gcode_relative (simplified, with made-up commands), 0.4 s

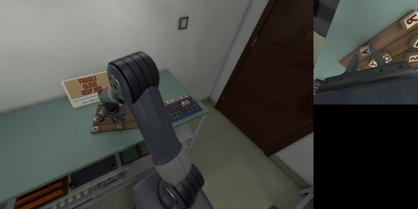R 494 134 912, 1 0 -100, 61 80 1, 46. Base. Head -26 47. Camera 13 118 1522, 61 -31 -73, -45 -90 0

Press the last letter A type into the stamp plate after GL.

G91 G1 X0.6 Y-1.3 Z0.3
